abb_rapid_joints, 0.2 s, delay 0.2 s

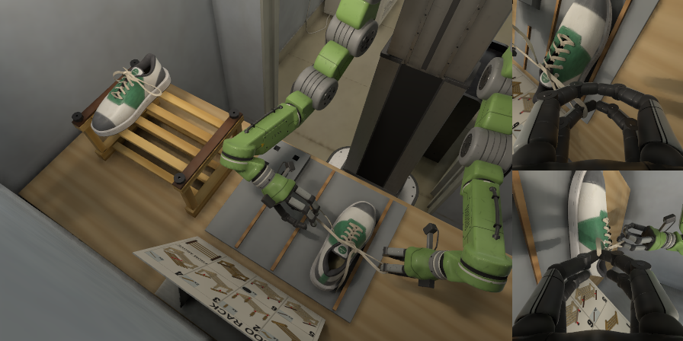R joints 10 1 39 60 108 -129 -47, 525 -61 132, 2 87 -50, -13 49 86, 0, tips 18 -3 144, 18 8 144, -18 21 147, -18 -20 146. L joints 11 -7 61 51 85 -141 -14, 513 160 104, -1 -49 -87, -40 80 -44, 0, tips 18 4 131, 18 -5 130, -18 -7 144, -18 4 142. Torso joints 748. Base. Camera 880 50 1024, -39 -30 -87, -55 84 -4
T_ROB_R: MoveAbsJ [10.4,1.2,39.0,59.9,108.1,-129.3,-47.3], vmax, fine, tool0;
T_ROB_R: g_MoveTo 0.0;
T_ROB_R: Set_thumb [18.0,-3.2,143.7];
T_ROB_R: Set_index [18.4,7.7,143.9];
T_ROB_R: Set_middle [-18.4,21.2,146.7];
T_ROB_R: Set_ring [-18.4,-20.4,146.3];
T_ROB_L: MoveAbsJ [11.2,-7.0,61.4,51.1,84.8,-140.8,-13.9], vmax, fine, tool0;
T_ROB_L: g_MoveTo 0.0;
T_ROB_L: Set_thumb [17.8,4.4,130.5];
T_ROB_L: Set_index [18.4,-4.7,130.3];
T_ROB_L: Set_middle [-18.4,-7.4,143.8];
T_ROB_L: Set_ring [-18.4,4.2,142.4];
Set_torso [747.7];
Set_base [0.0,0.0,0.0];

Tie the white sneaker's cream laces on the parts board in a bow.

T_ROB_R: MoveAbsJ [10.4,1.1,39.0,60.0,108.1,-129.3,-47.4], vmax, fine, tool0;
T_ROB_R: Set_thumb [18.0,4.6,139.6];
T_ROB_R: Set_index [18.4,-4.3,138.0];
T_ROB_R: Set_middle [-18.4,21.3,146.7];
T_ROB_R: Set_ring [-18.4,-20.7,146.4];
T_ROB_L: MoveAbsJ [12.3,-6.2,62.0,48.2,80.0,-138.9,-4.9], vmax, fine, tool0;
T_ROB_L: Set_thumb [18.0,-13.1,115.8];
T_ROB_L: Set_index [18.4,21.5,107.6];
T_ROB_L: Set_middle [-18.4,2.0,139.3];
T_ROB_L: Set_ring [-18.4,-2.7,139.1];
Set_base [0.0,-0.1,0.0];
